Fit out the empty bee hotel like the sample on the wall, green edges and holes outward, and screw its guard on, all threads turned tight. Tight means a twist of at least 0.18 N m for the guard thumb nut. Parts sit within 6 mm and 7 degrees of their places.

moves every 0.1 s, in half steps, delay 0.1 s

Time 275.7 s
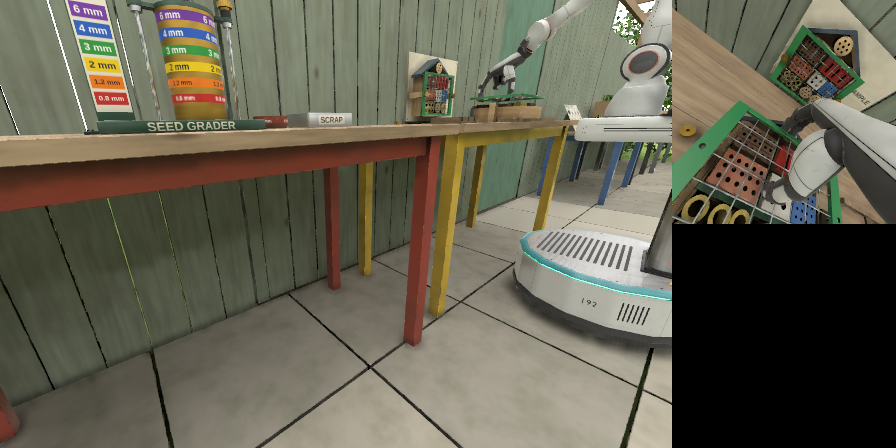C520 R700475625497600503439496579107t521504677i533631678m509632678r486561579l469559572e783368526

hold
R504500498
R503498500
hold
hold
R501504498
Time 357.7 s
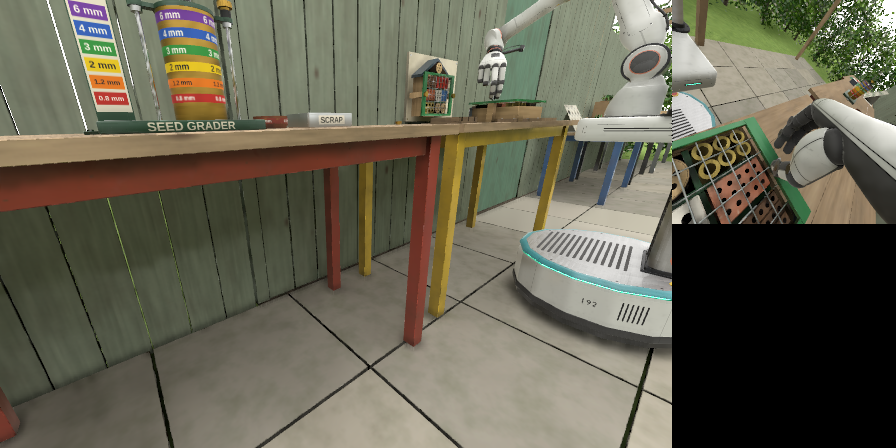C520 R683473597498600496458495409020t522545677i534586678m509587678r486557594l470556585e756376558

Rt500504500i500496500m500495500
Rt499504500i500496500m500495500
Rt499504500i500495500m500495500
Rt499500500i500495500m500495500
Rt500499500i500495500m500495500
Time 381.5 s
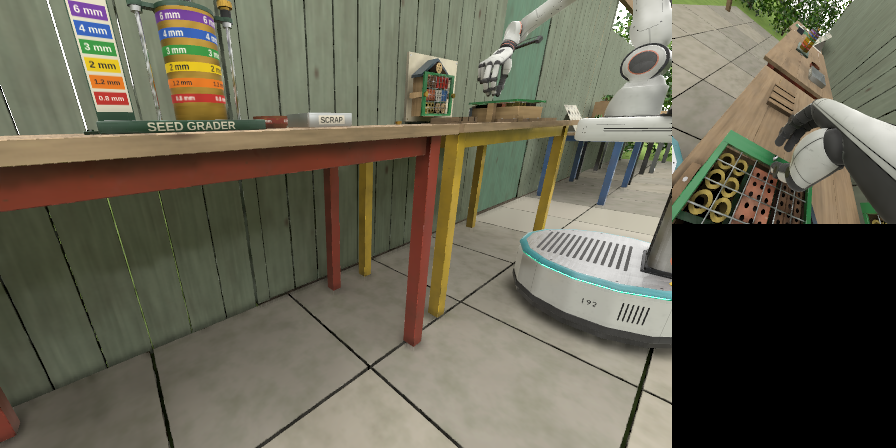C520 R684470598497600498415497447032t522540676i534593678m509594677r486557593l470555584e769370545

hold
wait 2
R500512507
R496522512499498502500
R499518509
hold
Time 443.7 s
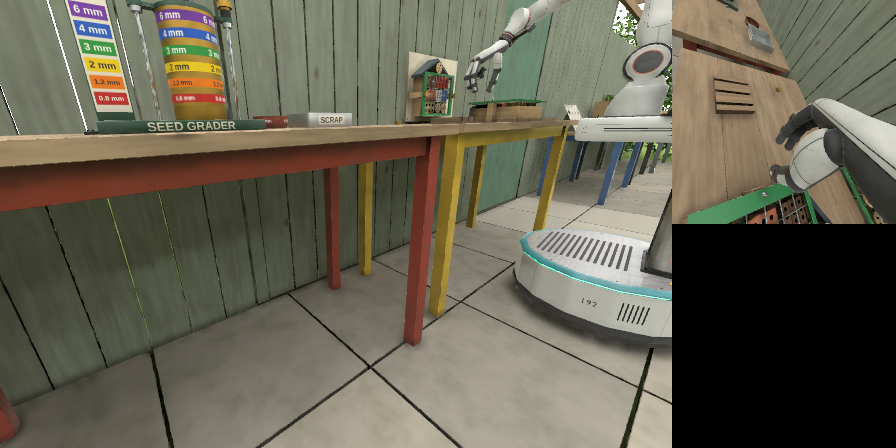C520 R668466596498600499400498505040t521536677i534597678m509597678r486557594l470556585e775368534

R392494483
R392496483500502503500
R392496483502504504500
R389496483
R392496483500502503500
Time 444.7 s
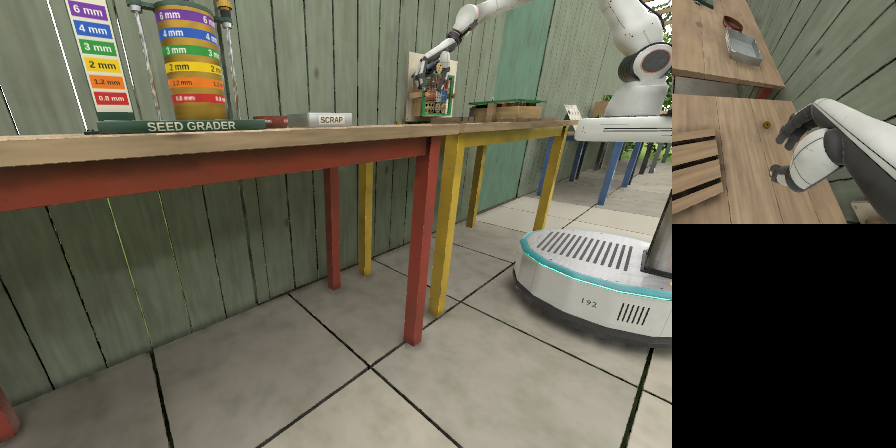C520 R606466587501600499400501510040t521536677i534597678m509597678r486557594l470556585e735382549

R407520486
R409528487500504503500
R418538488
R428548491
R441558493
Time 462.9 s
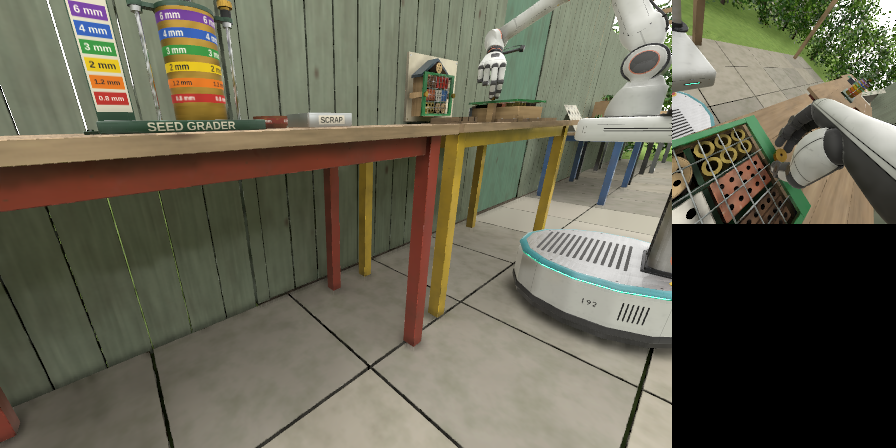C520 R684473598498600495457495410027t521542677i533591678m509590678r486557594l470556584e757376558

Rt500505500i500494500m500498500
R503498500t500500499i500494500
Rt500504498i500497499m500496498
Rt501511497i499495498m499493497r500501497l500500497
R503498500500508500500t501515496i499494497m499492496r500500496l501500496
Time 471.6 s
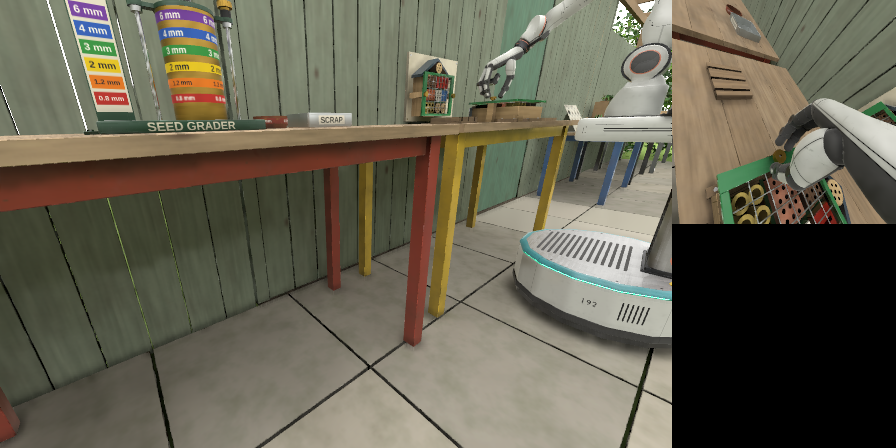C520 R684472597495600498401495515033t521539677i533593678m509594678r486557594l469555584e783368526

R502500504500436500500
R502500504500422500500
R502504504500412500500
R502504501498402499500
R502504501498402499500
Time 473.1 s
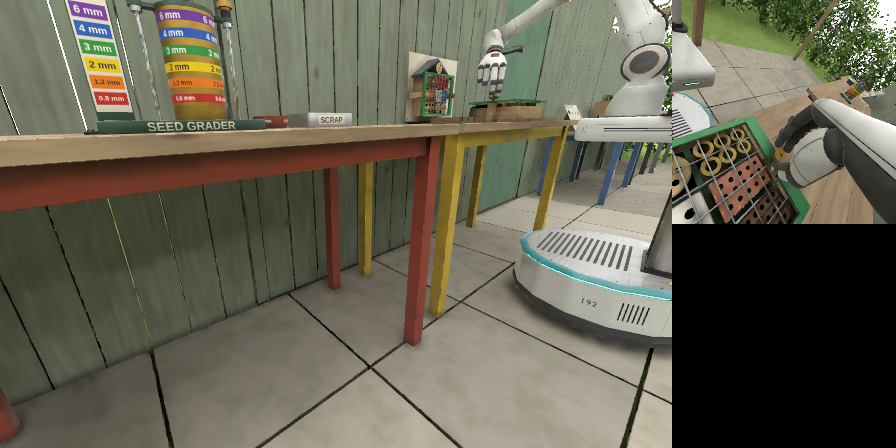C520 R684473598497600494457494410024t521544677i533589678m509590678r486557594l469555584e756376559

Rt500499500i500495500
Rt500499500i500495500m500495500
Rt500505499i500498499m499499499
R503500500t501513497i499497498m499497498r500501497l501501498
Rt502519495i499494498m499494497r500500496l501501496
Rt502518494i499493497m500493497r500500496
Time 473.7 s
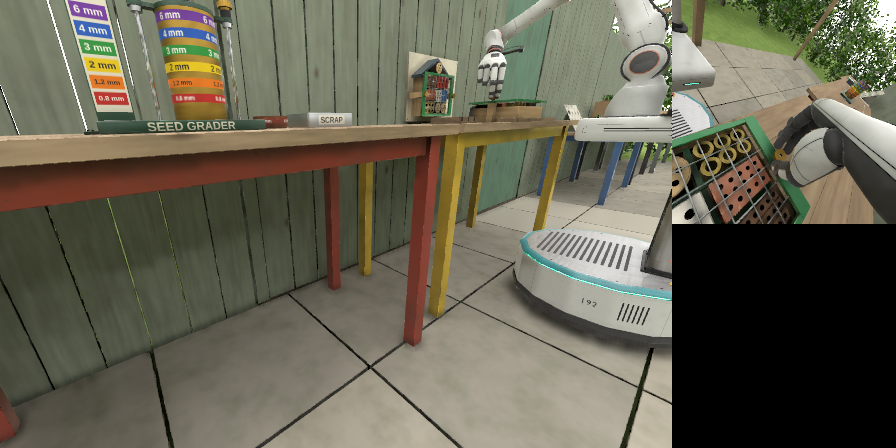C520 R684473598497600495457494410019t521545677i534585678m509587678r486557593l470556584e756376559

R502500497500520500500t502517495i499492498m500492497r500500496l501501496
R502500497500554500500r500500496l501501497
R503498495502578501500r500500496l501501497
R503500495502592501500r500501496l500501497
R503500495502596501500
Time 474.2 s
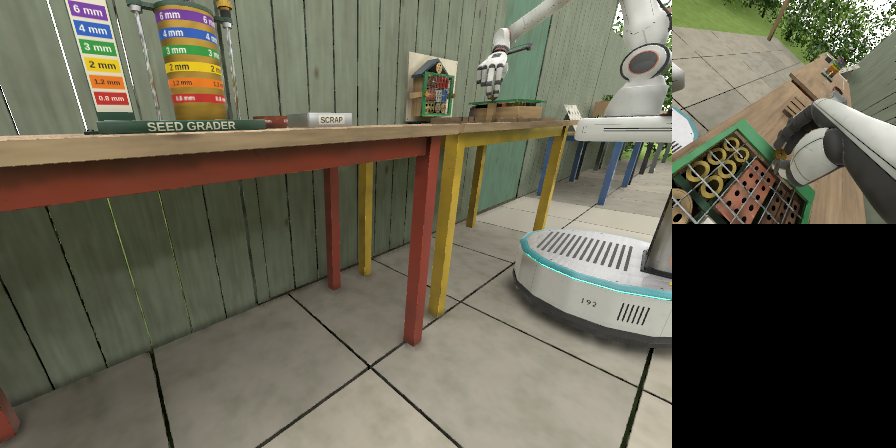C520 R684473598497600495430494429017t521547676i534584678m509586677r486557587l470557578e763372552

R503500495503592502500r500501496l500501497
R503500495504582501500
R502500497504566501500r499501497l500501497
R502500497503556502500
R502500497503550502500i498492497r499502498
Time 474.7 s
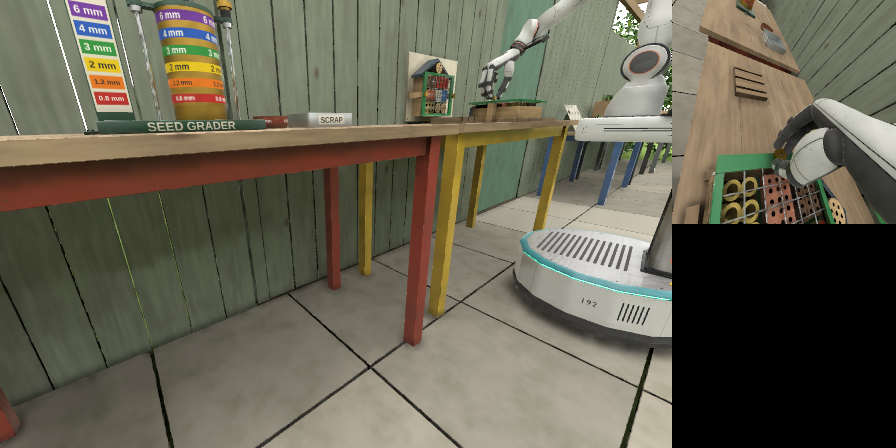C520 R684473598496600499400496500017t521547676i534584678m509586677r486558582l470559574e779368531

R502500497503544500500
R502500497503538500500
R502500497503534500500r500502499
R502500497503532500500
R501500498500532500500
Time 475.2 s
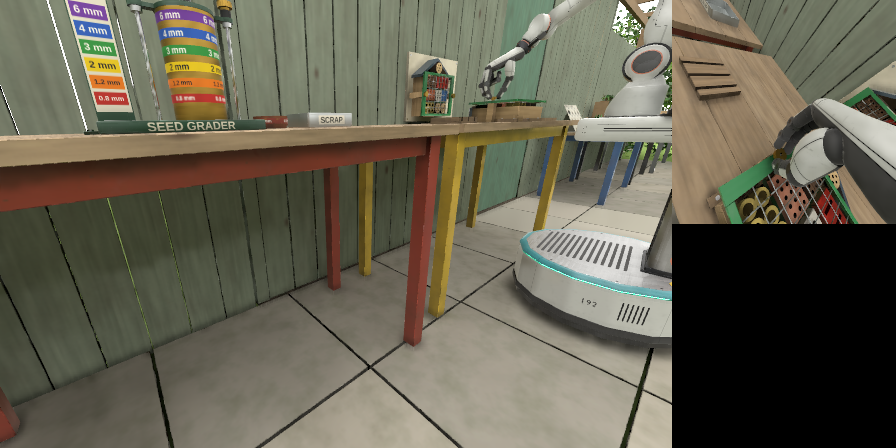C520 R684474598497600501408496539017t521548676i534585678m509587678r486560580l469559572e786368523

R501500498500530500500
R501500498501528498500
R500500497501530498500
R501500498501530498500
R501500498503532500500
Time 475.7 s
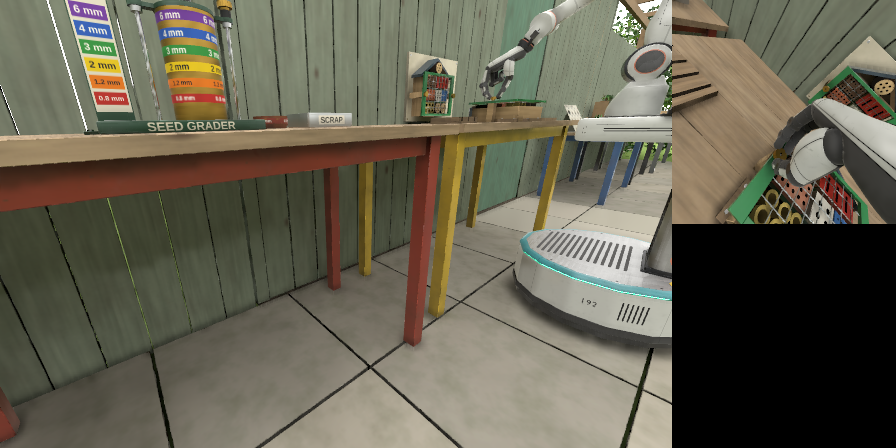C520 R684474597498600502423497563017t521547676i534585678m509587678r486561579l469559572e790369522

R501500498503532500500
R501500498500534500500
R501500498500534500500
R501500498501542498500
R498500499501558498500
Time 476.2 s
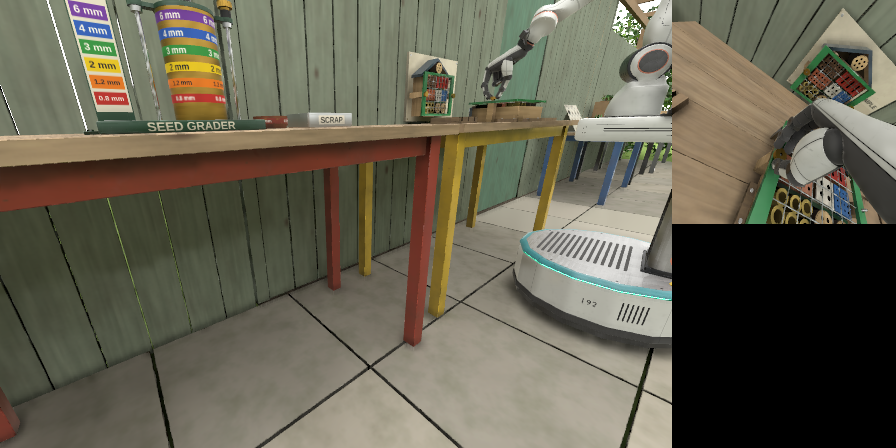C520 R684474597499600503445497584017t521548676i534585678m509587678r486561579l469559572e790368524

R498500499501568498500
R498500499501578498500
R499500502501586498500
R499500502500592497500
R499500502500596497500
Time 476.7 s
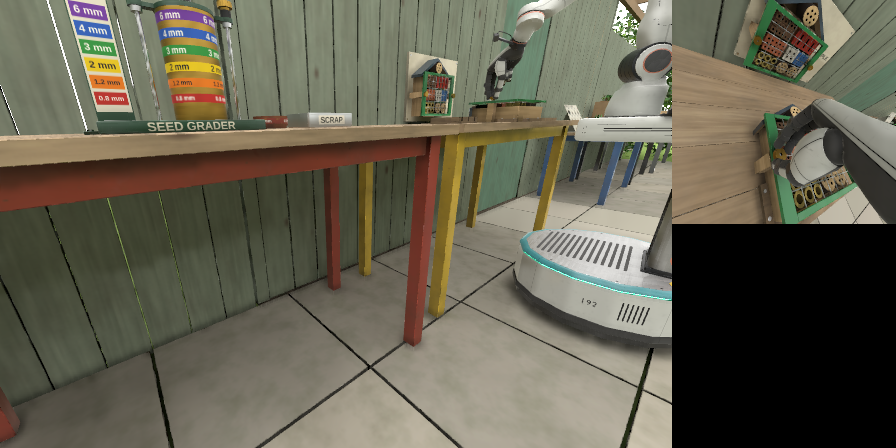C520 R684474597501600504509496600017t521547676i534585678m509586678r486561579l469559572e774368531

R499500502500598497500
R499500502500596497500
R500500503500596497500
R502500504500596497500
R503500502498598499500
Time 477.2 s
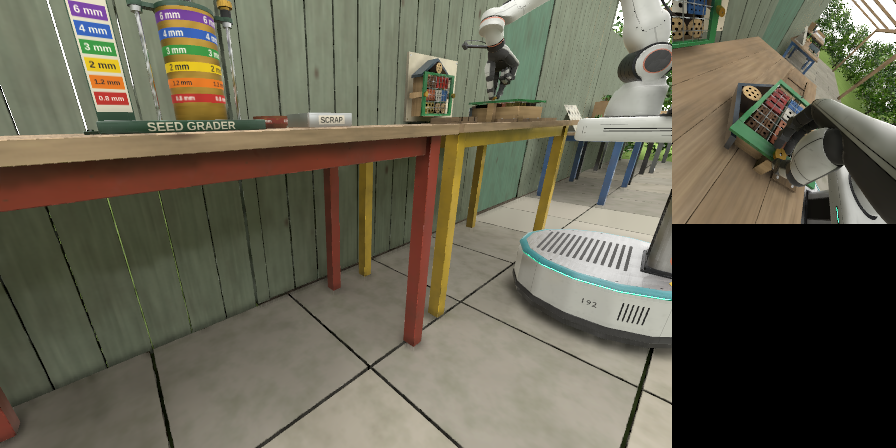C520 R684474598505600501583495556017t521547676i534585678m509586678r486561579l469559572e747375541

R503500502498596499500
R503500502498594499500
R504498501497584500500
R504498501499558502500
R503500500500526500500
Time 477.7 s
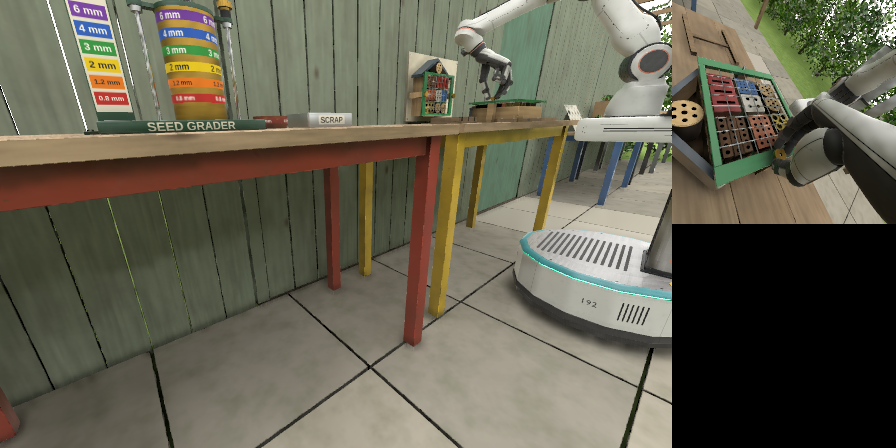C520 R683474598506600496596494473017t522547676i534585678m509586677r486561579l469559572e734385555

hold
R503498500
Rt501514496m500493497
Rt501506498i499496499m500497499
Rt500499500i500501500m500501500
hold
Rt500499500i500502500m500502500
Rt500498500i500502500m500502500
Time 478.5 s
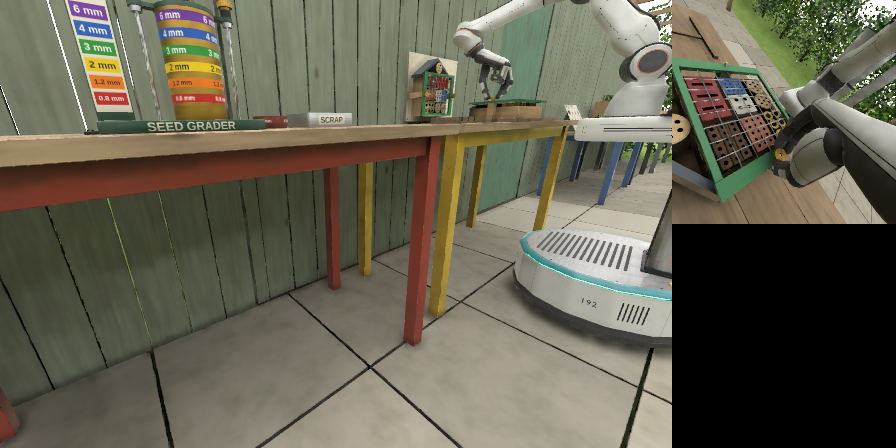C520 R683474598505600496592493462021t521545676i534587678m509588678r486561579l469559572e733386557

Rt500496500i500504500m500504500
Rt500494500i500506500m500505500r500497504l501498505
Rt500496500r500497509l500498504
Rr500498506l501497508
Rr500499503l500499505
R503498500499476502500r500500503l500500504
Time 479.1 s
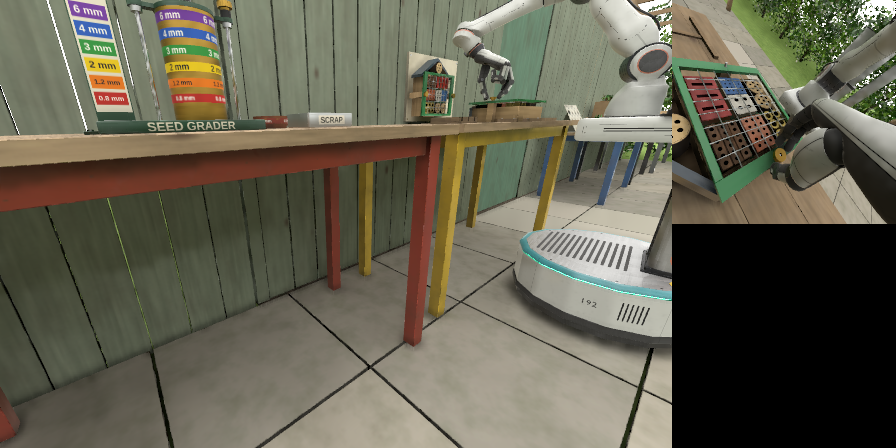C520 R683474598505600496592493462032t521540676i534593678m509593678r486558587l469556579e733386557

R502496497499440502500l500500502
R501492496502414501500r500500503l501500502
R502492497502400501500r500500503l501500502
R502494497502394501500r500500503l501500502
R502494497502394501500r500500503l500499502
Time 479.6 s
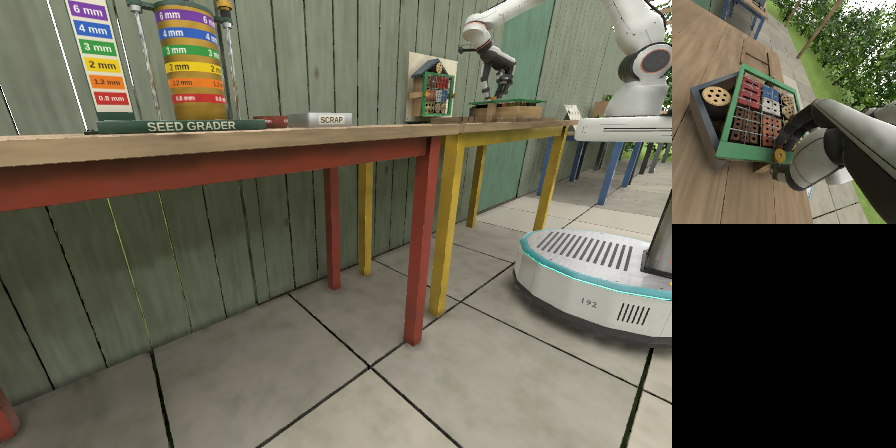C520 R684473598505600499596495528033t521539676i534593678m509594678r486558591l470556583e739380548

R503494495502394504500r500499502
R503496495502394504500
R505496496500398503500l501500500
R504496498502402501500
R504496498502406504500
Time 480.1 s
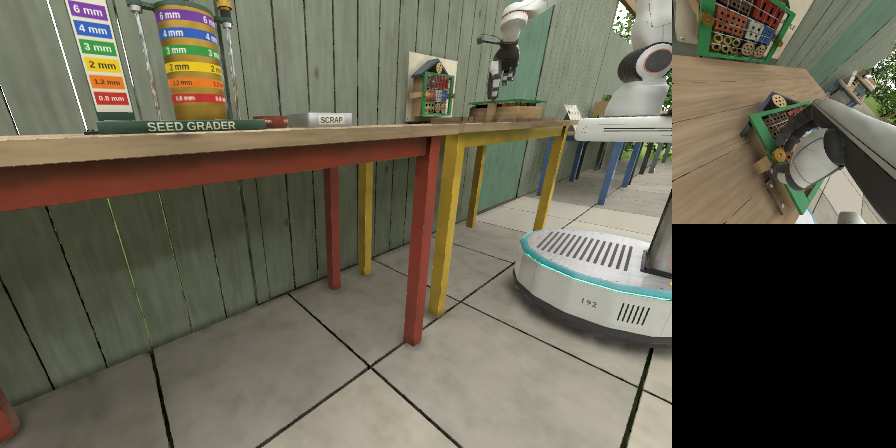C520 R684473598502600502529497596033t521539676i534593678m509594678r486557594l470555585e765369534

R507498497501408506500
R507496497500414503500
R504496501500434503500
R502496501500452503500
R503498500499460504500
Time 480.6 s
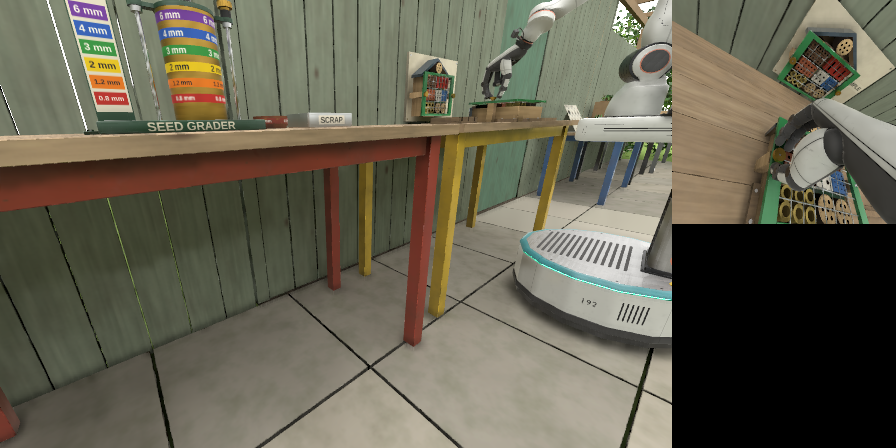C520 R684473597499600502457498590033t521539676i534593678m509594678r486557594l470556584e787368526

R504498501499460504500
R503496502500462503500
R502496504500468503500
R503498502500472503500
R503498502499472502500
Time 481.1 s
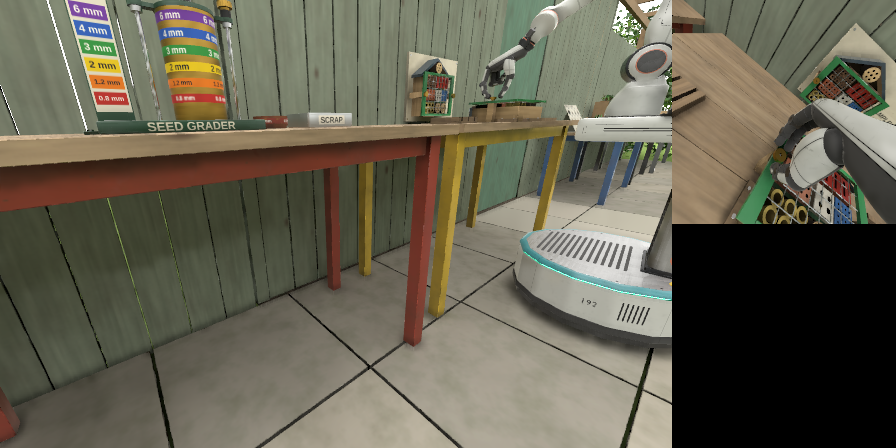C520 R684473597497600501429497570033t521539676i534593678m509594678r486557594l470556584e791369522

R502498501499472502500
R502498501499472502500
R502500501500470500500
R502498501500470500500
R502498501499470502500
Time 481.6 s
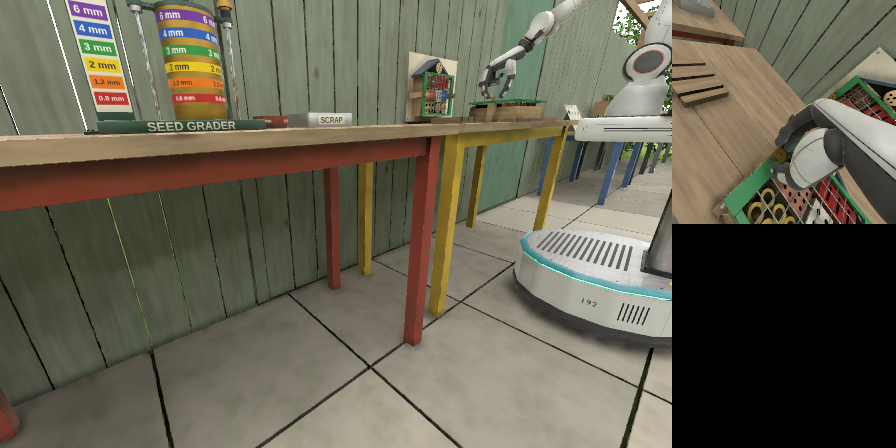C520 R684473597496600501412496548033t521539676i534593678m509594678r486557594l470556584e789368522

R502498501499466502500
R502500501500458500500
R500500503500454500500
R502500504499454502500
R503500502499450502500
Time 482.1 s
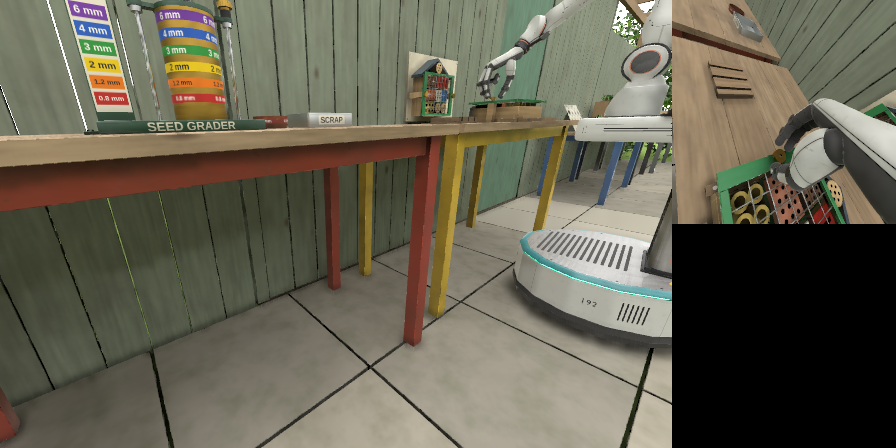C520 R684473598495600500401495513033t521539676i534593678m509594678r486557594l470556584e783368526

R502500501498436499500
R502500501498420499500
R502502504498408499500
R502504504498400499500
R500506503500404497500
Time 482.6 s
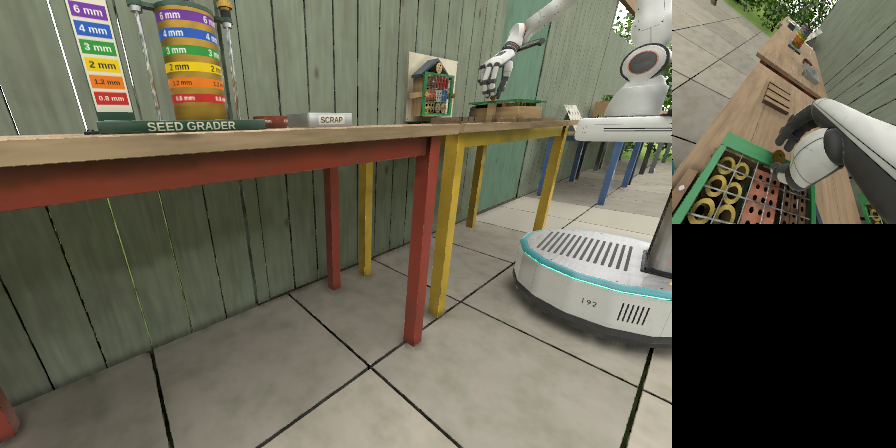C520 R684472598495600497416494446033t521539676i534593678m509594678r486557594l470556584e770369543

R500506503498410496500
R502504501498438496500
R502502501498474496500
hold
hold
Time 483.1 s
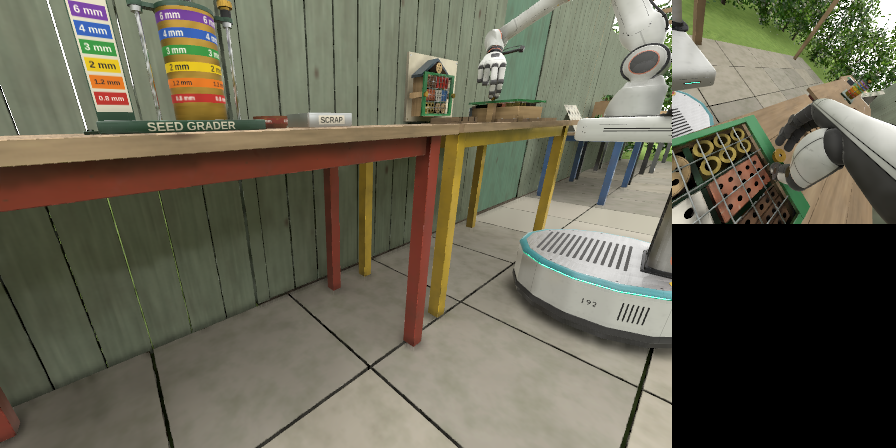C520 R684473598497600495457494410033t521539676i534593678m509594678r486557594l470556584e757376558

Rt500501500i500499500m500499500
Rt500505500i500495500m500495500
R504500501
Rt500504500i500495500m500495500
R503500500t500504500i500495500m500495500
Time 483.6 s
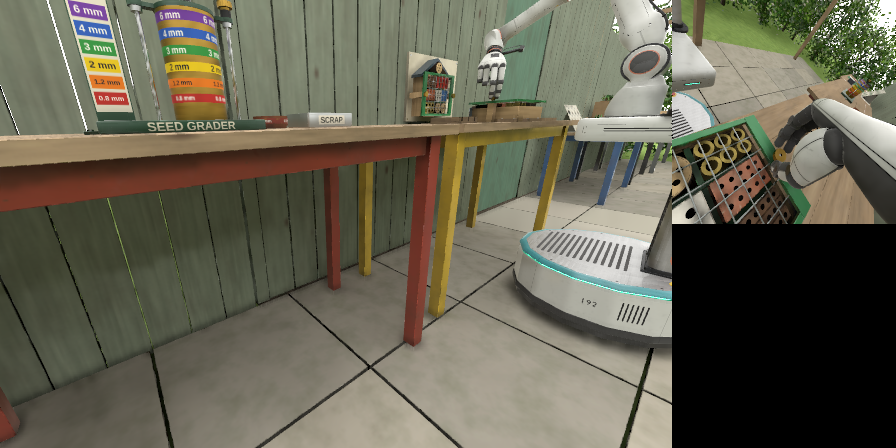C520 R684473598498600495457494410024t521544676i534589678m509589678r486557594l470556584e756376559

Rt500504500i500495500m500499500
Rt500501500i500495500m500501500
Rt500502499i500499499m500498499
Rt501508497i499497498m500494498r500500498l500500498
Rt501513497i498495498m500492498r500500496l501500496
Rt501512497m499494498r500500496
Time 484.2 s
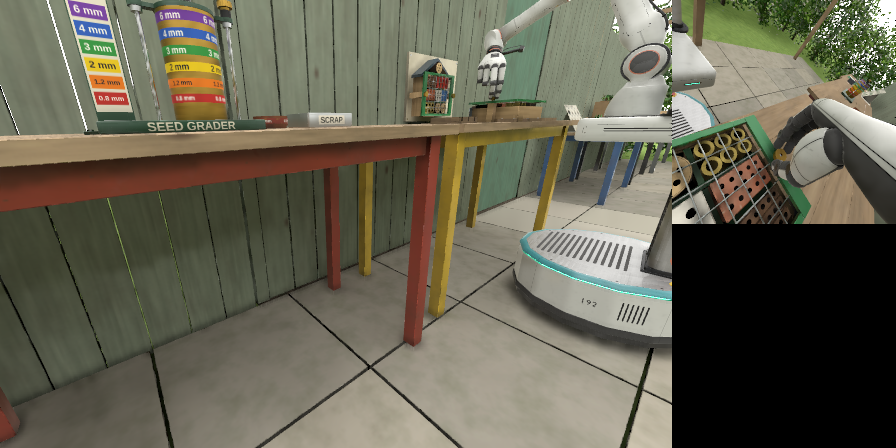C520 R684473598498600495457494410019t521546676i534585678m509587678r486557593l470555584e756376559

R503498500500524500500i499494499r500500496l501501496
R504498498500556500500i499494498m499494497r500500496l501501496
R504498498502580501500t501512497i499493498r500500496
R502498497502590501500t501514496m500493497r500501496l500501497
R503498495503594502500t501516495i499492497m500492497r500501496l500501497
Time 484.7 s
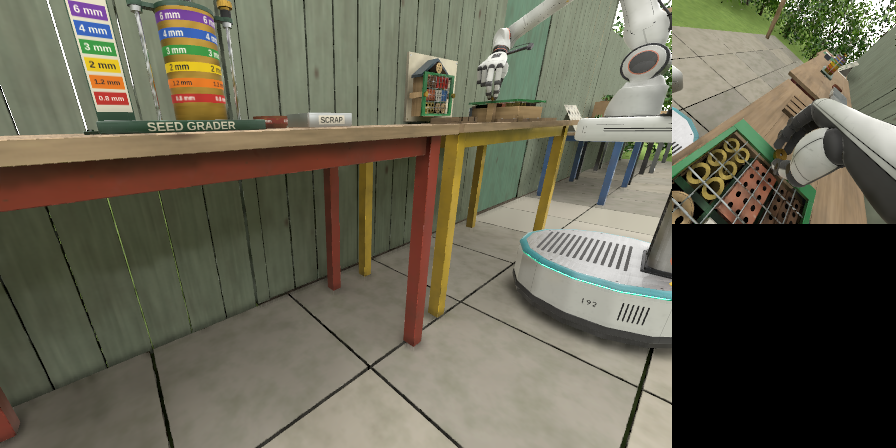C520 R684473598498600495428495431017t522547676i534585678m508587677r486557586l471557578e763372552

R503498495503592502500r499501496l500501497
R502498497503580502500r499501497l500501497
R502498497504564501500r499501498
R502498497504556501500r500502498l500501498
R501498498503552500500
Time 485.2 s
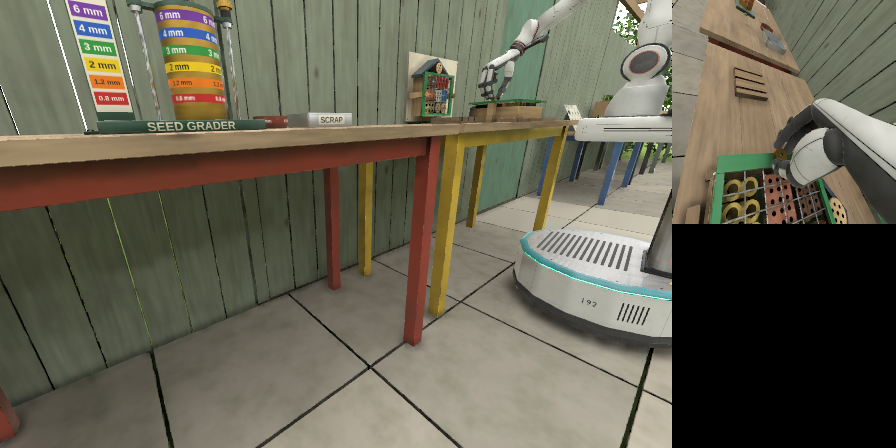C520 R684474598497600498400497500017t521547676i534584678m509587678r486558581l470558573e779368531

R501498498503546500500
R501498498503538500500r499502499
R503498500502534501500
R503498500502532501500
R501498498503530500500
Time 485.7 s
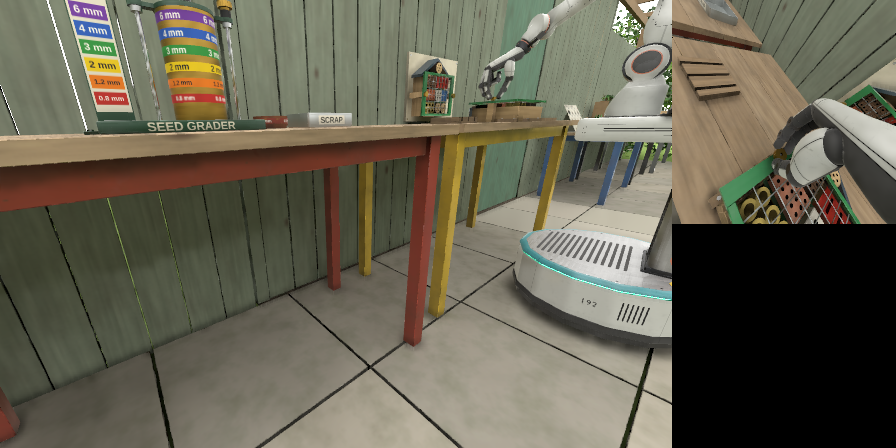C520 R684474598497600500409497541017t521548676i534585678m509587678r486560580l469559572e786368523

R501498498503530500500
R501498498501530498500
R501498498501528498500
R501498498501530498500
R501498498500532500500
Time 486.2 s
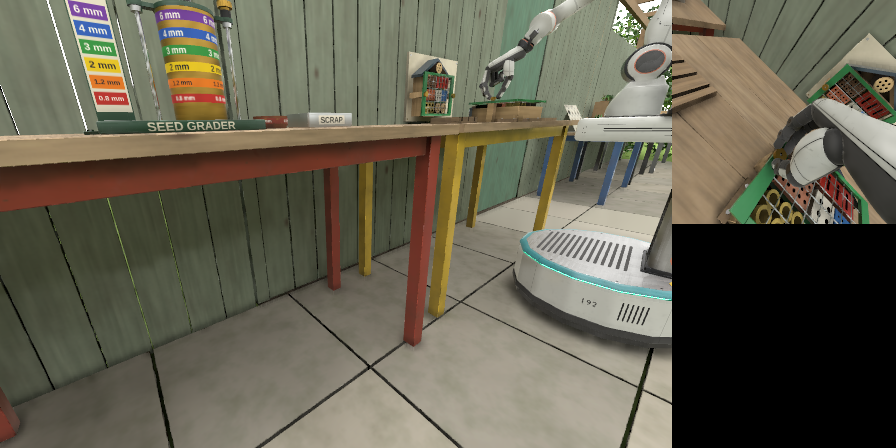C520 R684474597498600502424497565017t521548676i534585678m509587678r485561579l469559572e790369522

R503498500500534500500
R502498501501534498500
R500498500501534498500
R501498498501546498500
R500498500501560498500
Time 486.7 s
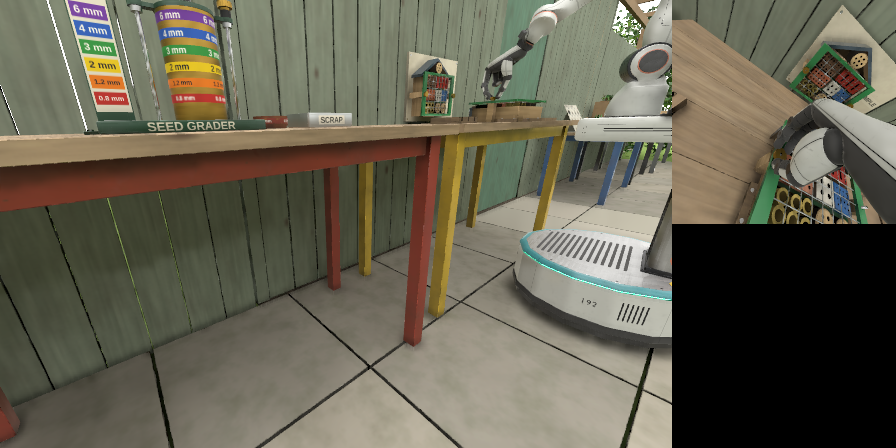C520 R684474597499600502447497585017t521548676i534585678m509587678r485561579l469559572e789368524

R500498500501570498500
R500498500501580498500
R499498502500590497500
R500498503500594497500
R500498503500594497500
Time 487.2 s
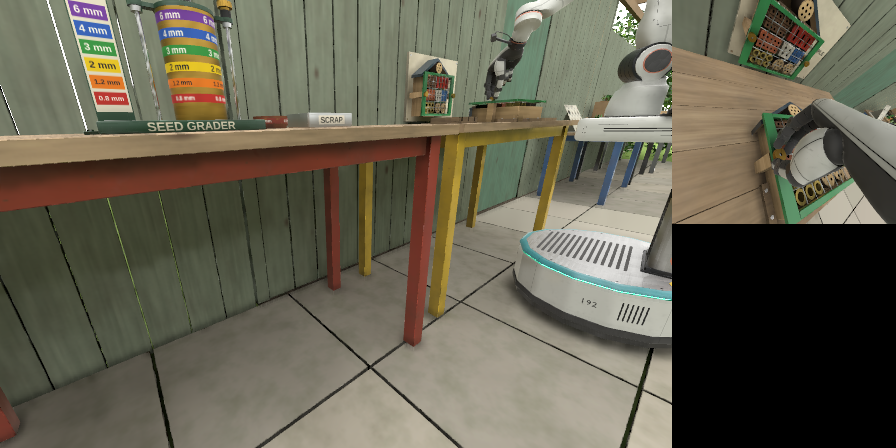C520 R684474597501600503515497599017t522547676i534585678m509587678r485561579l469559572e773368532

R500498503500596497500
R500498503498596499500
R503498502498596499500
R503498502497596498500
R503498502497596498500
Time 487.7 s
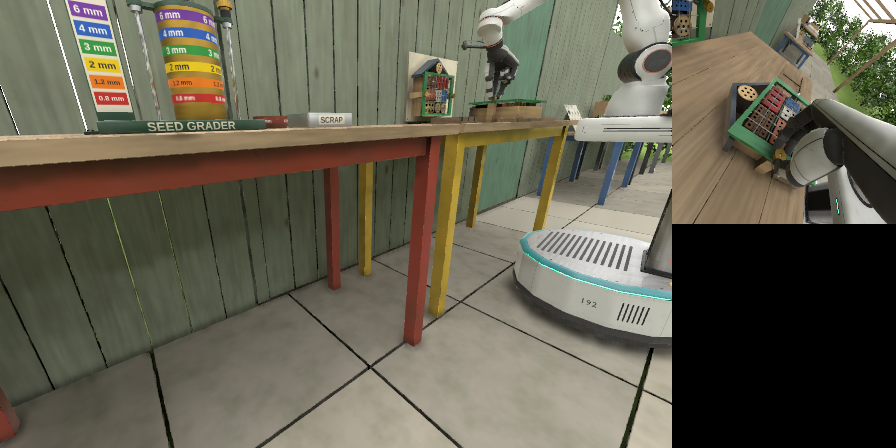C520 R684474598504600501587496550017t522547676i534584678m509586678r485561579l469559572e746376542

R505498503497596500500
R505498503497588500500
R506498502497578500500
R504498501497546500500
hold
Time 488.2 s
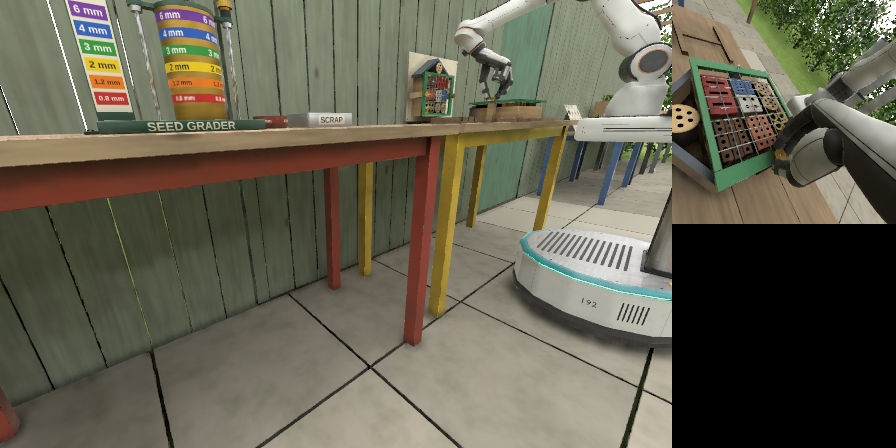C520 R683474598505600497596494474017t521547676i534584677m509586678r485561579l469559572e734385556

hold
Rt501512497i498494499m500494498
Rt500504499i499498499m500498499
Rt500499500i500501500m500501500
R503498500499500502500t500499500m500502500
Rt500499500i500502500m500502500
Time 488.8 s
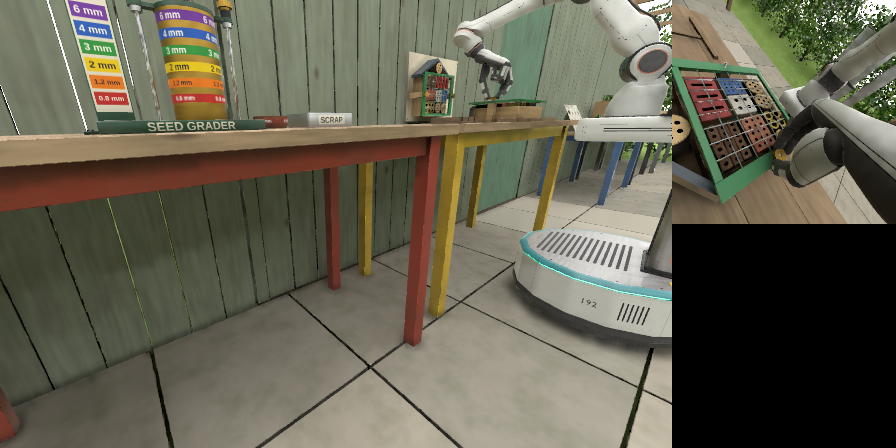C520 R683474598505600496592494462019t521545676i534585678m509587678r485561579l469559572e734386557

Rt500498500i500502500m500502500
Rt500495500i500507500m500505500r500499502l500499502
Rt500495500m500505500r501496504
Rt500497500r500497508l501497507
Ri500502500r500499506l501498505
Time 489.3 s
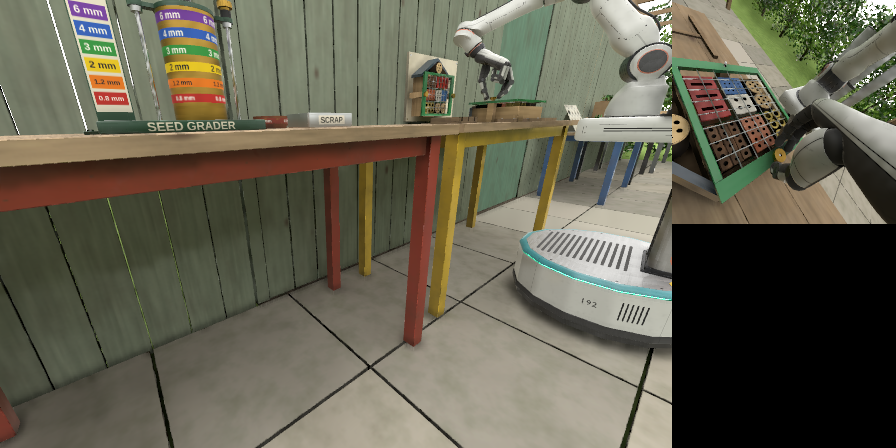C520 R683474598505600496592494462031t521540676i534592678m509593678r486558582l469558574e734386557

R503498500500494500500r500500504l501497505
R503496500502464501500r500500503l501498504
R501494498502432501500r500500503
R502492494502408501500r500500503l501500503
R502494497502396501500r500500503
